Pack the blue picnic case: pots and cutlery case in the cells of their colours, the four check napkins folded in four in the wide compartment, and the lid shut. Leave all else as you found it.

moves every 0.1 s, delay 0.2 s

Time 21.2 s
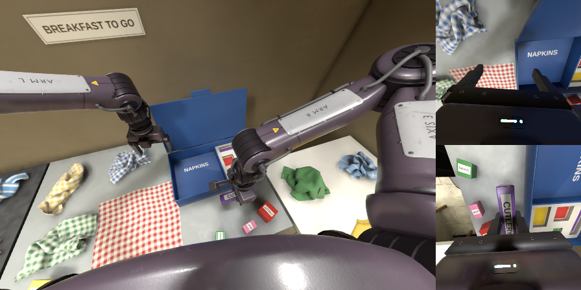C553 R517637298498600505464495593029e581534310 L436625334500600500599500515110e401521277 E492552

R504498545504501502500e508496495
R503499545505501502500e505499497
R503498545505501501500e501502500
R503497546504501501500e500502501
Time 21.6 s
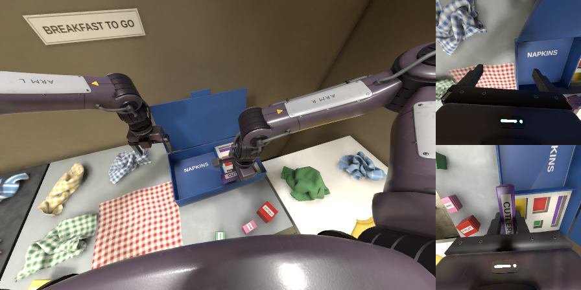C553 R519635317496599510466489593029e587532307 L436626334500600500599500515110e401520277 E492552

R503498545504501502500e499502501
R503500543505501502500
R502501542505501501500
R500506538
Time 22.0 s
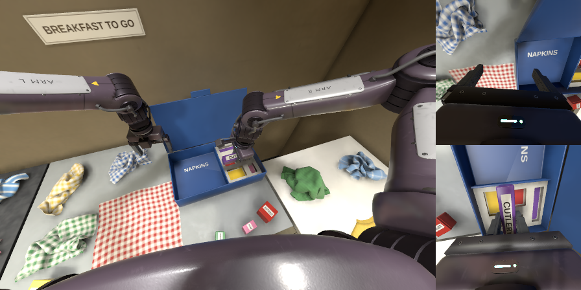C553 R520635338494598516468482593029e588533306 L436626334500600500599500515110e401521277 E492552

R498510533502500501500
R497513528
R496513524e484508508
R497513518501500500500e484506507
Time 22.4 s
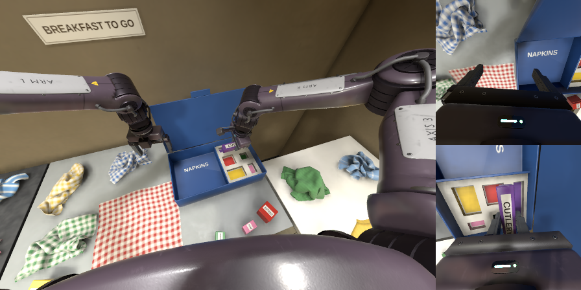C553 R519639355493598520468479592029e584536309 L436626334500600500599500515110e401521277 E492552

R498511512e487508506
R498511508501500500500
R498511506
R499511505
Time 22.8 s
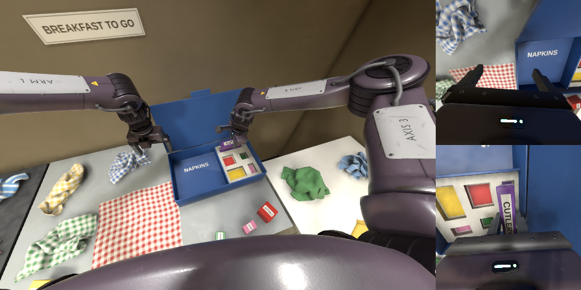C553 R518645363493598521468478592029e578539312 L436626334500600500599500515110e401521277 E492552

R498509505
R499506502
hold
hold
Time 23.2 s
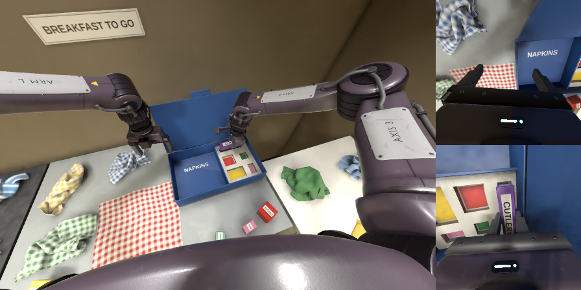C553 R517650365493597521468478592029e575543313 L436626334500600500599500515110e401521277 E492552

hold
hold
hold
R500500499499500500500
R499501499498500499500
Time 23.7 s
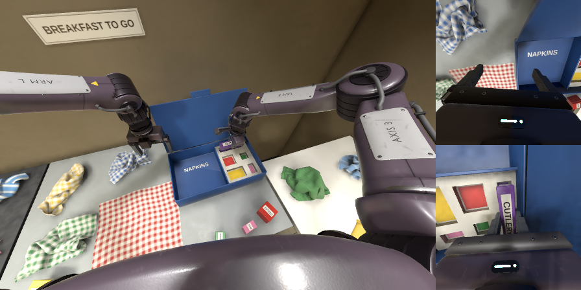C553 R517650365493597521468477592029e575543313 L436626334500600500599500515110e401521277 E492552

R499502498498500499500
R500502498497500499500
R500502499497500499500
R499502499497500499500
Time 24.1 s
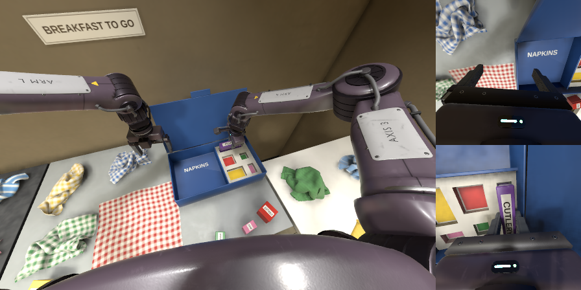C553 R517651365493598519468480593029e573544314 L436626334500600500599500515110e401521277 E492552

R499502498
R500501499
R501501499
R501501499
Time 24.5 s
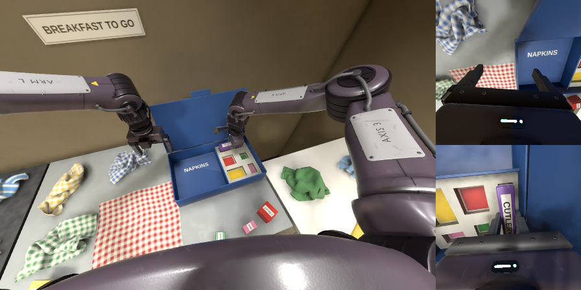C553 R516652365495599515468484593029e571545314 L436626334500600500599500515110e401521277 E492552

R501502499
R500502499
R500502499
R500502500
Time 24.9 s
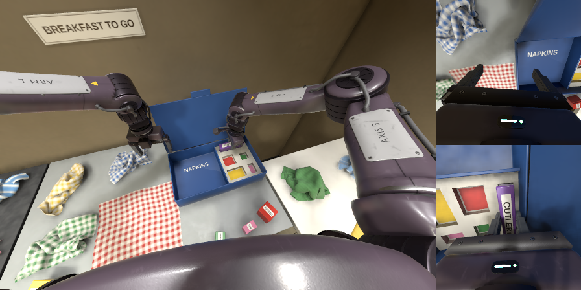C553 R516653365495599515468484593029e570545314 L436626334500600500599500515110e401521277 E492552

R501503500
R501502499
R500502499
R500502499
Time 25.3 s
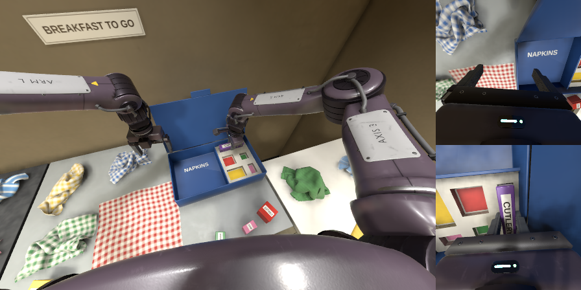C553 R516655365495599515468484593029e570546315 L436626334500600500599500515110e401521277 E492552

hold
R500500499
hold
hold
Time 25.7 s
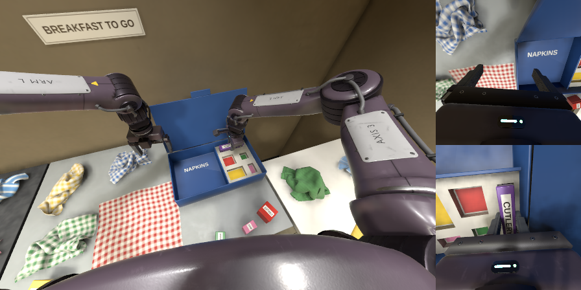C553 R516656366495599515468484593029e570547315 L436626334500600500599500515110e401521277 E492552

hold
R501499499500500500510
R501499499500500500506
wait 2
R500499499
hold
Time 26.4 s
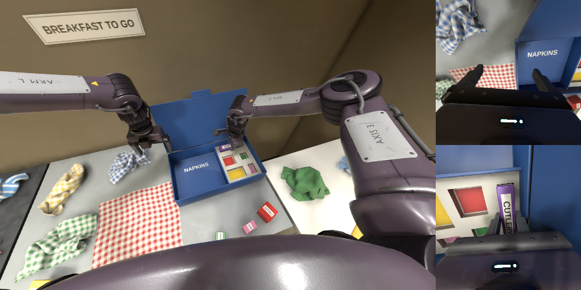C553 R516656365495599514468485593037e570547315 L436626334500600500599500515110e401521277 E492552

hold
hold
hold
hold
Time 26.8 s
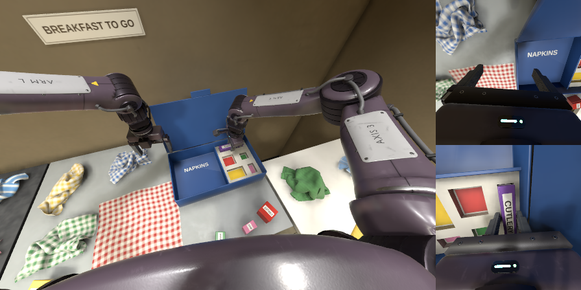C553 R516656365495599515468484593035e570547315 L436626334500600500599500515110e401521277 E492552

hold
R501494498
R502490497
R502487496
R502486495
R502483494
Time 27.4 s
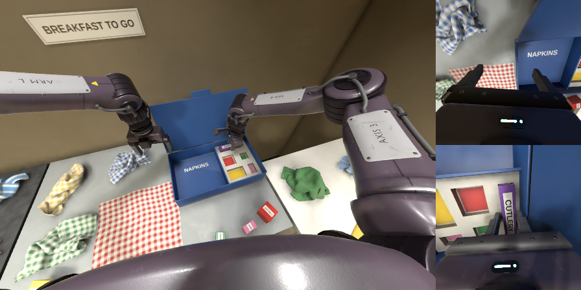C553 R517654365495599515468484593035e571546314 L436626334500600500599500515110e401521277 E492552

R502481493e502488498
R503479492
R503479492
R502487494
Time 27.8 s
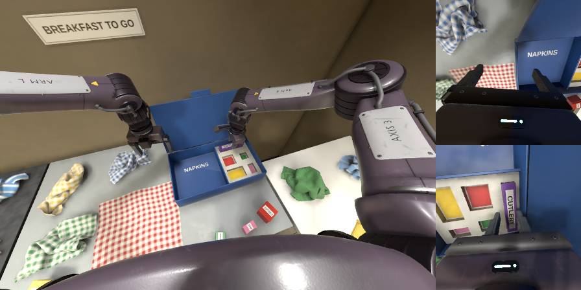C553 R517647363495599515468484593035e574541313 L436626334500600500599500515110e401521277 E492552

R501496497
hold
hold
hold
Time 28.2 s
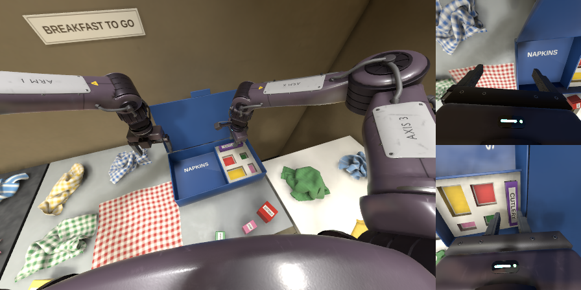C553 R518641361495599515468484593035e576538312 L436626334500600500599500515110e401520277 E492552

hold
R500499498
hold
hold
R507495483499497499540
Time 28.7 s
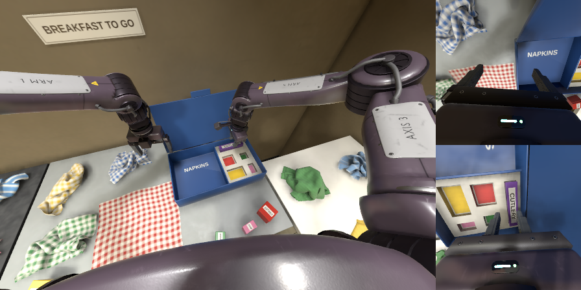C553 R518641361495599515468484593035e576538312 L436626334500600500599500515110e401520277 E492552

R514491468497495499540
R517489463496494499540
R517490463496494498540e518490490
R516491463497495498540e516491490
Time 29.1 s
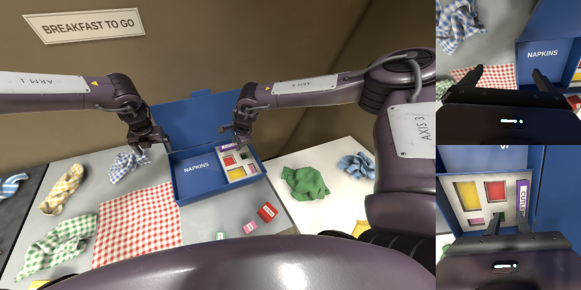C553 R522639352495599512463487592035e581536310 L436626334500600500599500515110e401520277 E492552

R516492462497495498500e519495489
R517495460497493499500e521497487
R519498457497493499500e523497485
R520500454497493499500e522502485
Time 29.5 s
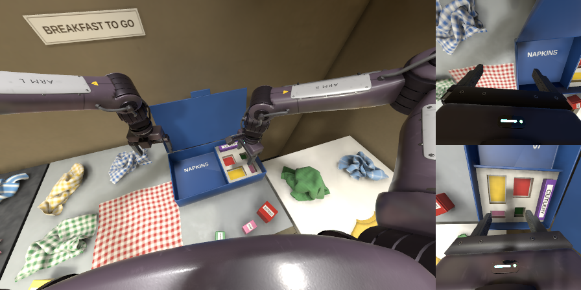C553 R529635336497600507454493589075e591532305 L436626334500600500599500515110e401521277 E492552

R520501453497493499500e525512484
R520501454498493499500e526513482
R520501454498492498500
R519502456498492498500
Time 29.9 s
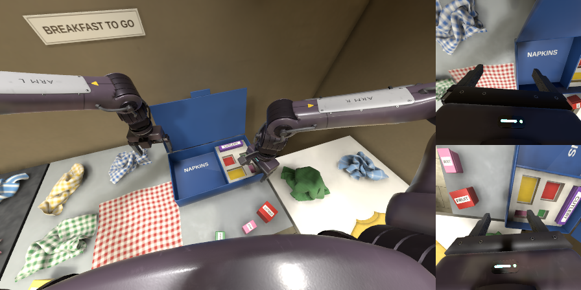C553 R538635316498600503445497583081e603534297 L436626334500600500599500515110e401521277 E492552

R517505458498493499500
R514509464499495499500
R511513470499497499500e513517489
R507510480e509516492
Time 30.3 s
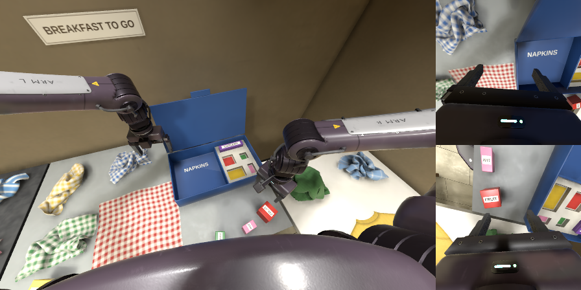C552 R547637297500600500436499577081e613538288 L436626334500600500599500515110e401521277 E492552

R504506489500499500500e503508496
R500505493e504514497
R499505493500499500500e506526494 Le502501502
R502505493e508530489
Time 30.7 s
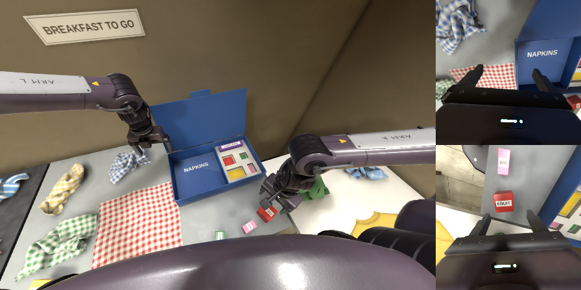C552 R549641290500600500434500575081e617544284 L436626334500600500599500515110e401521277 E492552

R503505493500499500500e507531487
R502505493e505530488
R503504494e503524488
hold
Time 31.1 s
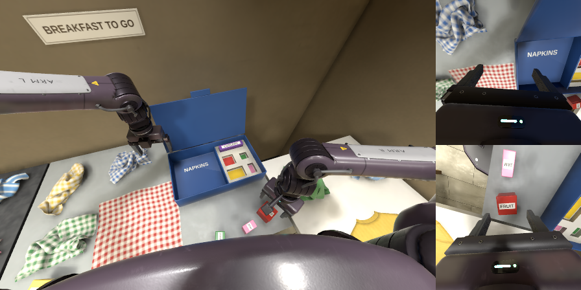C552 R550644287500600500433500574081e620557279 L436626334500600500599500515110e401521277 E492552

hold
hold
hold
hold
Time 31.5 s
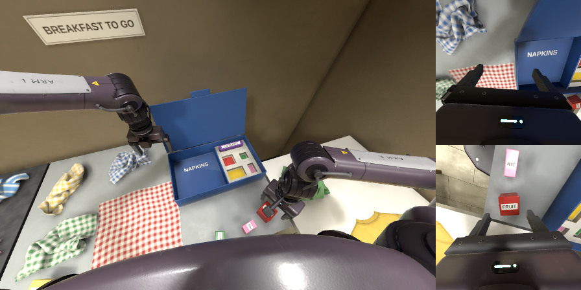C552 R551645287500600500433500574081e621562276 L436626334500600500599500515110e401521277 E492552

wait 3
R498510497
R497521497500501500500e496505506
R498524498e495503507
R498521499500501500500e496506505
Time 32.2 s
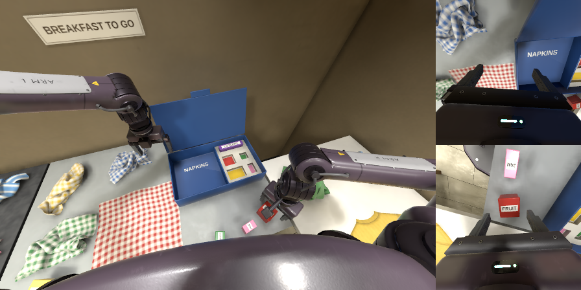C552 R550648286500600500433500574081e621563276 L436626334500600500599500515110e401521278 E492552

R499517499
R499514499
R499512499
R500509499
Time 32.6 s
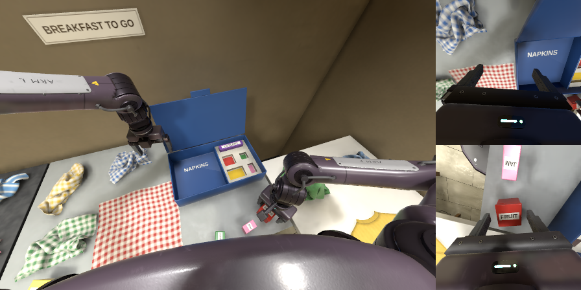C553 R550657286500600499434501575081e620565278 L436626334500600500599500515110e401521277 E492552

R500505499
hold
hold
hold
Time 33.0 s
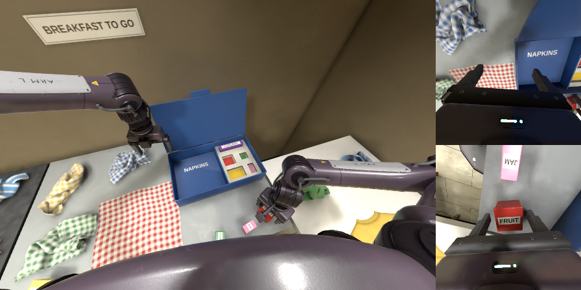C552 R550660286500600499434500575081e619567278 L436625334500600500599500515110e401521277 E492552

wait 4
R500500500500500500470
hold
hold
R499499499
hold
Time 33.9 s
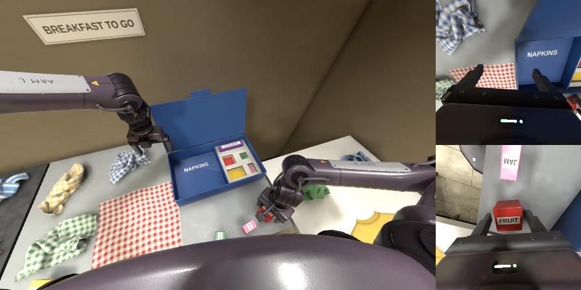C552 R550661286500600499434500575068e619567278 L436625334500600500599500515110e401521277 E492552

hold
hold
R500499499500500500493
R500499499500500500504
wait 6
R499489499
R499478501501501499500
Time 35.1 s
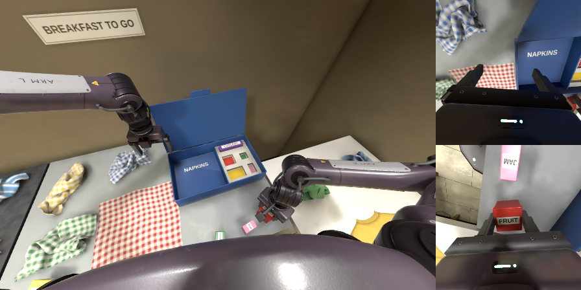C552 R550660286500600499434500575056e619567278 L436625334500600500599500515110e401521277 E492552

R498475503
R496476506500501500500e497490508
R492477513500503500500e493486516
R489478519500505500500e489484521
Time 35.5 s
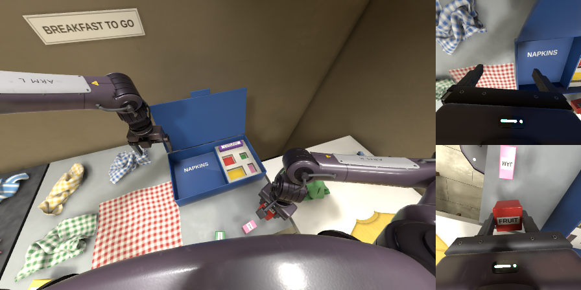C552 R549652287500600500435500576056e619565279 L436625334500600500599500515110e401521277 E492552

R487479523500506500500e486481523
R486480525500506500500e484479523
R484482526500506500500e483479523
R483484528500506500500e480478522 Le501502502
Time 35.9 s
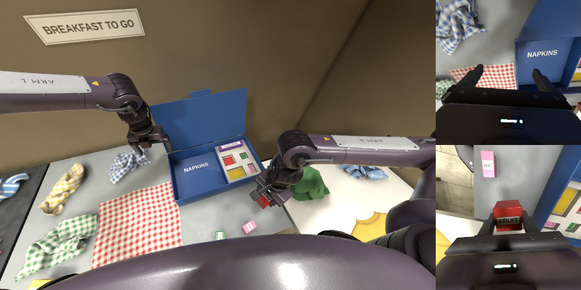C553 R544642297500600500441500581056e615558287 L436626334500600500599500515110e401521277 E492552

R480489531501506500500e475475524
R477494534501507500500e470474525
R475498537500507500500e467475524
R474499538500507500500e466484522
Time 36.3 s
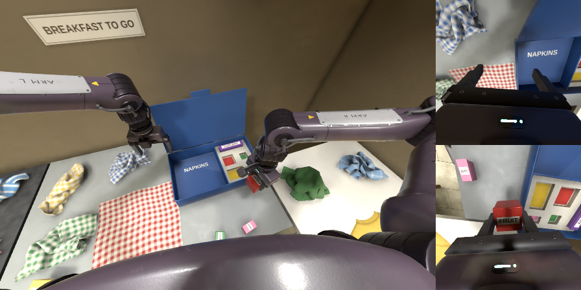C553 R536637310500600500449500586056e606548297 L436626334500600500599500515110e401521277 E492552

R474499539501507500500e466495520
R474500538501507500500e468501518
R476501535501507501500e469503515
R478503532500506501500
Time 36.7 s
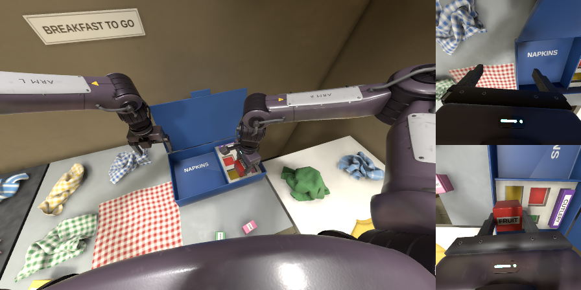C553 R524637328501600500459500591056e591540306 L436626334500600500599500515110e401521277 E492552

R484507526500504500500
R489510519501502500500
R493513513501501500500
R495514509501501500500
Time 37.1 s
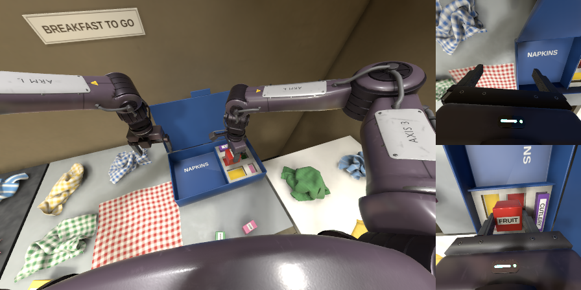C553 R515639341500600500466501594056e579542312 L436625334500600500599500515110e401521277 E492552

R497514506
R499512503
hold
R500501499
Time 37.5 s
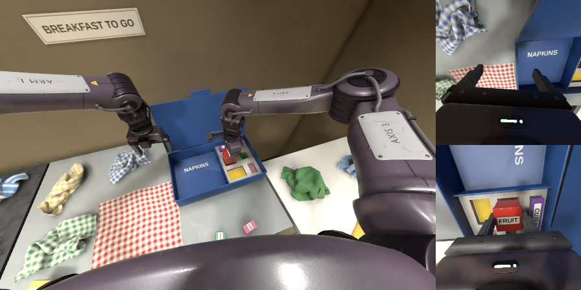C553 R513646345501600500467500595056e573546314 L436625334500600500599500515110e401521277 E492552

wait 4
R501499499
R502499499
hold
hold
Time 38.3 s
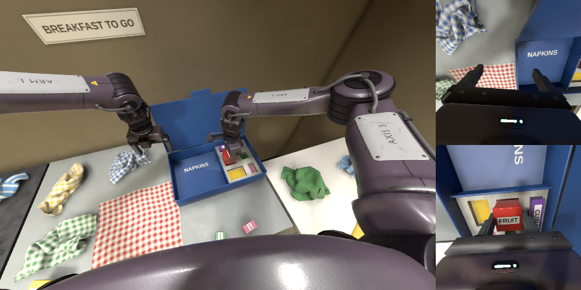C553 R513647345500600501467500594056e573547314 L436625334500600500599500515110e401521277 E492552

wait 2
R500500498499500500500
R500502498
R500502499500500501500
R500502499
